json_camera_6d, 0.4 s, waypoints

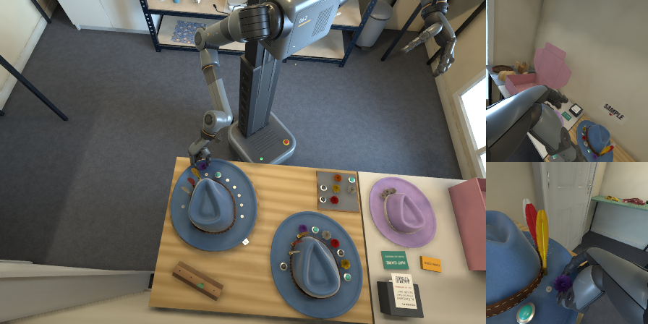R -180 12 1142, 17 76 62, -97 25 -4, 16, tips 17 25 124, 26 69 125, 6 44 68, -13 41 61. L 542 -308 773, -57 80 20, -78 -60 17, 96, tips 17 13 122, 29 -106 123, 6 -107 125, -18 -107 121. Base. Camera 1963, 4 -39 -92
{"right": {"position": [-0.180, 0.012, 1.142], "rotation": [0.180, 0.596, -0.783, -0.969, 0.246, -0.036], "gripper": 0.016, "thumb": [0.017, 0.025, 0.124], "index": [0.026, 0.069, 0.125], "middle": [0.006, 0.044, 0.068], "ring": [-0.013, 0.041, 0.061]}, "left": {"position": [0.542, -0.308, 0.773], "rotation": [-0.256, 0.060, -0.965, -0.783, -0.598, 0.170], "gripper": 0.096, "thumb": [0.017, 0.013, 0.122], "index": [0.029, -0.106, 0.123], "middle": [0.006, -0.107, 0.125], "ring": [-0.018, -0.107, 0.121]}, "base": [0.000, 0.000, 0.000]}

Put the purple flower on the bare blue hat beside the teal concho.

{"right": {"position": [-0.170, 0.028, 1.140], "rotation": [0.180, 0.596, -0.783, -0.969, 0.246, -0.036], "gripper": 0.000, "thumb": [0.018, 0.029, 0.123], "index": [0.026, 0.065, 0.124], "middle": [0.006, 0.044, 0.068], "ring": [-0.013, 0.041, 0.061]}, "left": {"position": [0.542, -0.308, 0.773], "rotation": [-0.255, 0.059, -0.965, -0.783, -0.598, 0.171], "gripper": 0.096, "thumb": [0.017, 0.013, 0.122], "index": [0.029, -0.106, 0.124], "middle": [0.006, -0.107, 0.125], "ring": [-0.018, -0.107, 0.121]}, "base": [0.000, 0.000, 0.000]}
